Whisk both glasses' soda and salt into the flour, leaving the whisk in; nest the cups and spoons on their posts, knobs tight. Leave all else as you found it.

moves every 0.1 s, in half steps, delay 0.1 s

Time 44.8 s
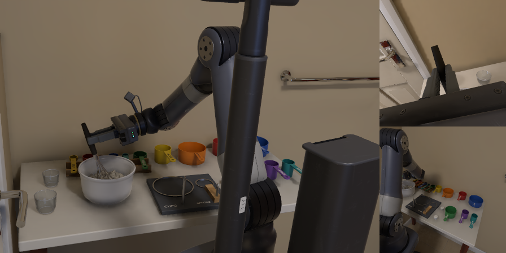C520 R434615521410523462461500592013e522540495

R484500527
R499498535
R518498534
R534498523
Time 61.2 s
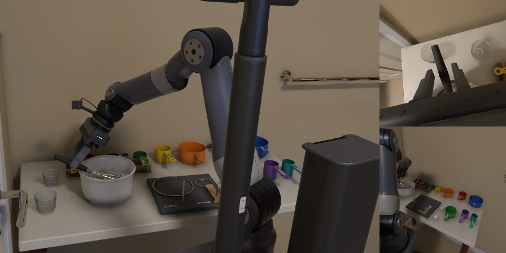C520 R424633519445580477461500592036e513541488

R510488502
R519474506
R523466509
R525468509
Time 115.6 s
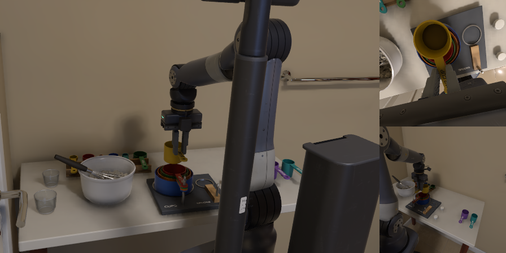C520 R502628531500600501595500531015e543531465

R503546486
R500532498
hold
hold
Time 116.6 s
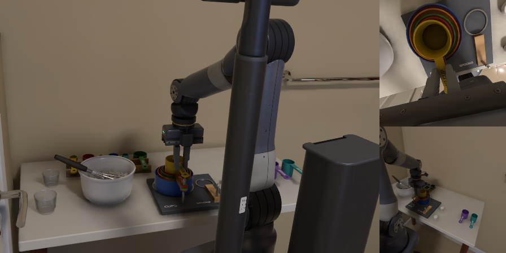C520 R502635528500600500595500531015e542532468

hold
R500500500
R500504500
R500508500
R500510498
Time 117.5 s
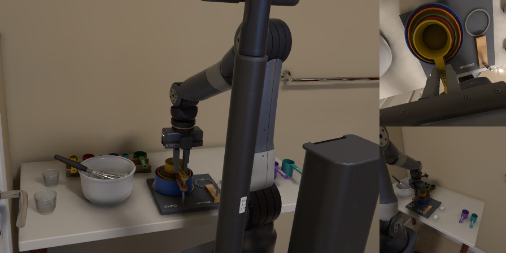C520 R502638528500600500595500532015e541532469

R500504500
R502508500
R502510500
R500510500
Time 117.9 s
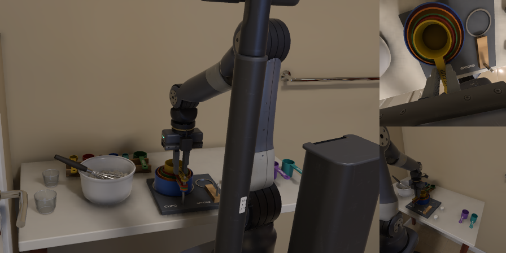C520 R502640528500600500595500532015e540532470

R500510500
R502510500
R502510500
hold
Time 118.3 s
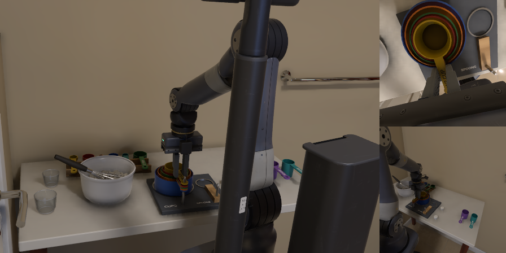C520 R502642528500600500595500532015e539532471

hold
hold
R500500500500500500510
R500500500500500500509
hold
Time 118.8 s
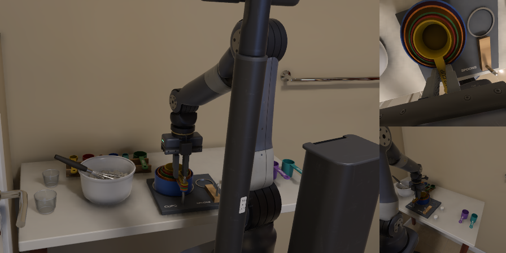C520 R502642528500600500595500532021e539532472

hold
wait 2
R502488500
R508476502500500500510
R536472513
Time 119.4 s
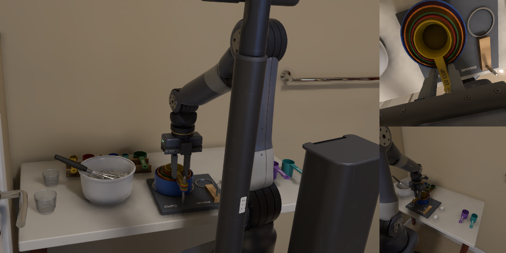C520 R502641528500600500595500532024e540532470

R569478530
R600490543500502500500
R616500550
R622506553
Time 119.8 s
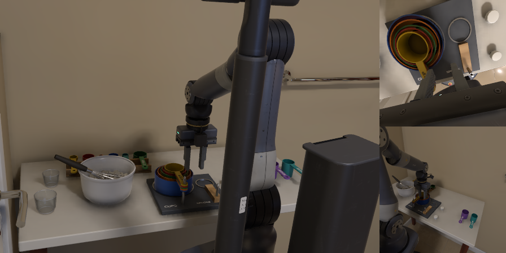C520 R519637535500600500595500531034e543532469

R624508554
R624508554
R624506554500502500500
R623506556
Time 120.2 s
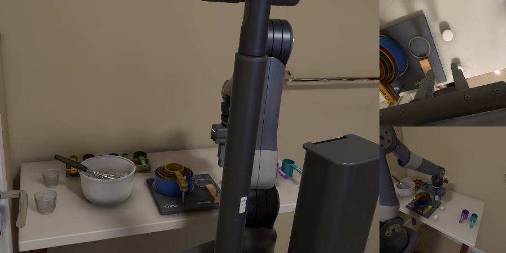C520 R542638546500600500595500531034e544532475

R625506556
R626506554
R622506553
R599506545
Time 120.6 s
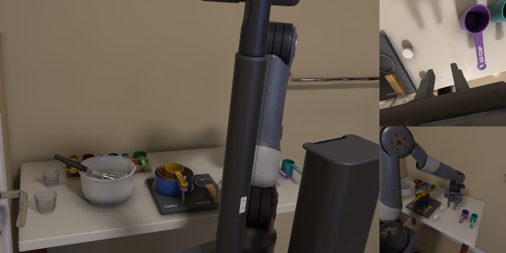C520 R569640557499600499595501530034e551535488

R573506531
R540502516
hold
hold
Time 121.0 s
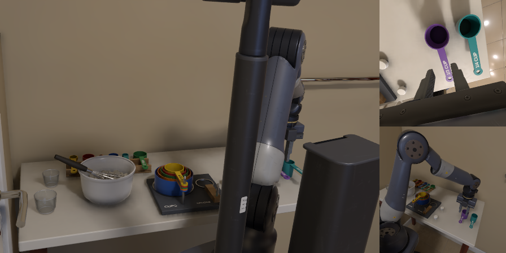C520 R586641564500600499595501530034e558539496

R500500500
R500504500500500500496
R502526500502502500500
R504546501
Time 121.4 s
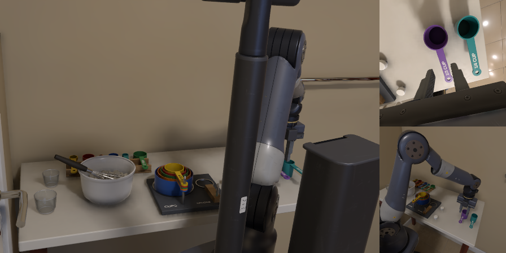C520 R586642565500600500595500530030e559539497

R504546501
R500534500
R500518500
hold
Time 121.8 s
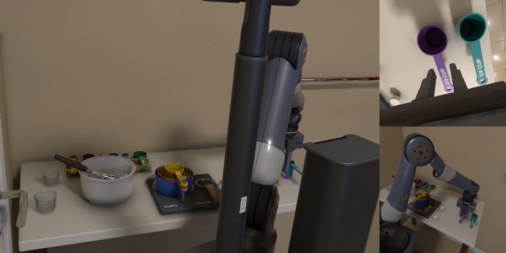C520 R587650565500600500596500529030e560541501

R500500498
R498498498500500498479
hold
R500500500500500500500
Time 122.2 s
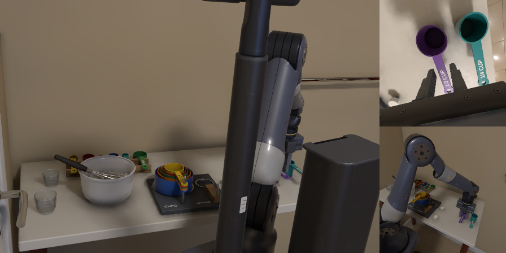C520 R586651565501600500596499529020e560541501

hold
hold
R500500498500500500494
hold
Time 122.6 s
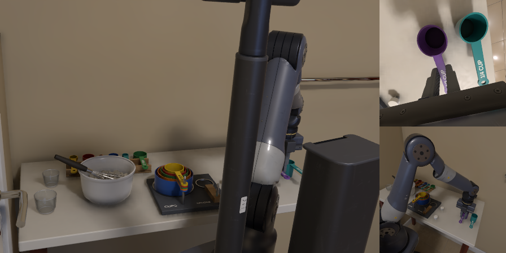C520 R587651565500600501596500529015e560541501

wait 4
R498500498
hold
hold
hold
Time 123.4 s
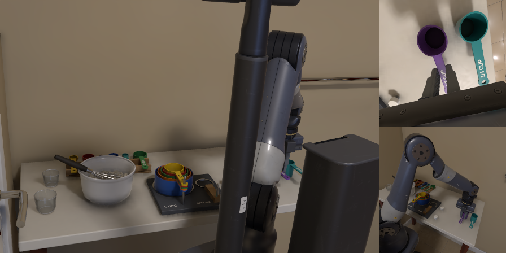C520 R586651564500600501596499529015e560541501

R500486500
R495470497
R470458486
R442454474
R416460463
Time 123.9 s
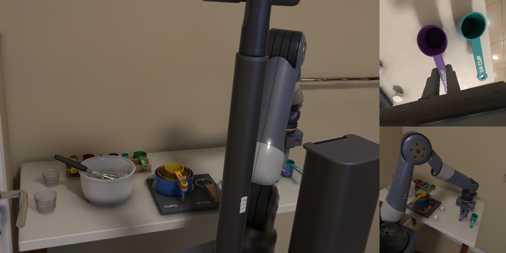C520 R582644563500600501596499529015e556538494

R401468455
R393472452
R391472451
R393472454
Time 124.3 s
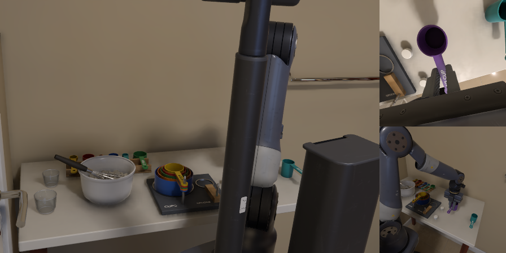C520 R561637553501600501596499529015e547533480

R393472454498498502500
R393472454
R393472452
R395472452
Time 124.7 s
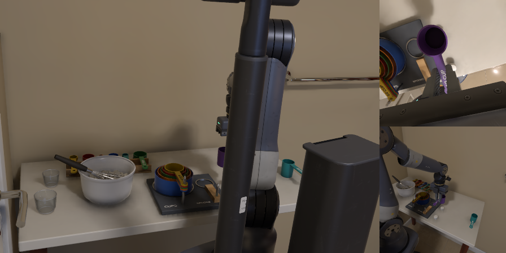C520 R537631543501600500595499530015e544531467

R393472454
R393478456
R395486456
R414504462
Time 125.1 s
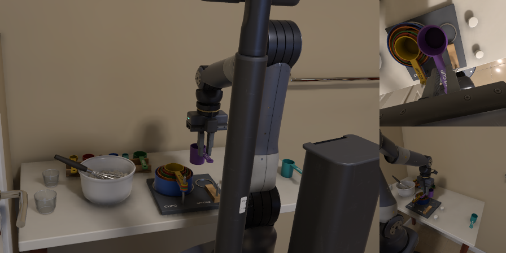C520 R514626533501600500595499530015e545531462

R434520472
R464532487
R488538498
R500534500
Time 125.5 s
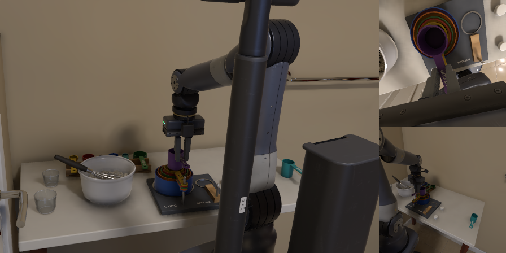C520 R502631528500600500595500530015e543531466

R502526500
R502514500
hold
hold
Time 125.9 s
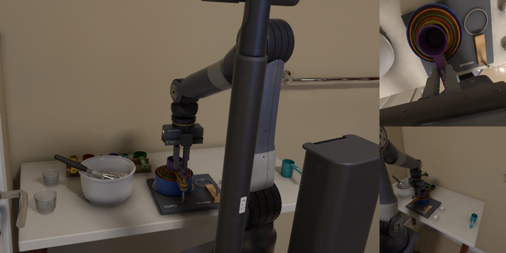C520 R502636528500600500595500530015e542532468

hold
R500498500
hold
R500498502
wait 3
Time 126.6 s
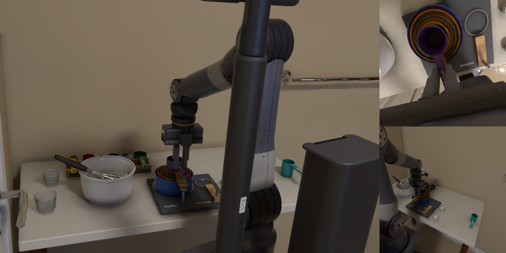C520 R502635528500600500595500530015e541532468

R502502500
R502506500502498498500
R502508500
R500508500
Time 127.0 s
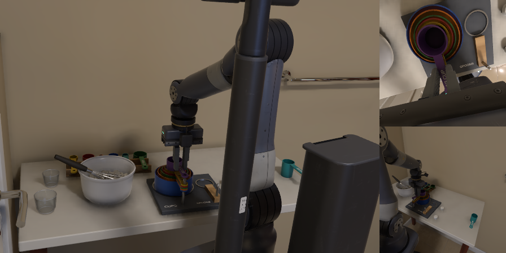C520 R502636528501600501595499531015e541532468

R500508500
R502506500
R502504500
R502504500
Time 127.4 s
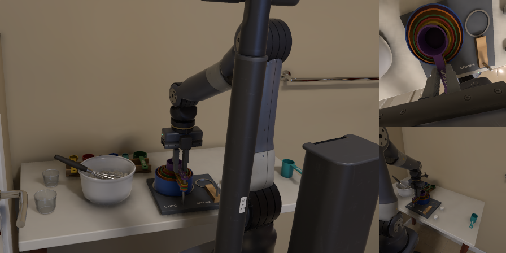C520 R502638528500600501595499531015e541532469

R500506498
R500508498
R502510500
R502512502
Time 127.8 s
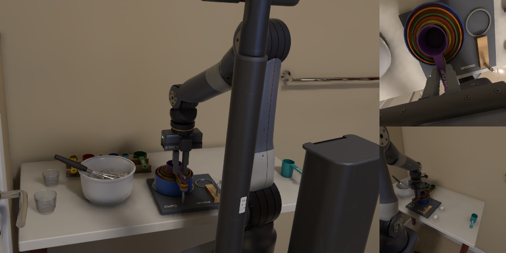C520 R502640528501600501595499531015e540532470

R500508500
R500504500
hold
hold
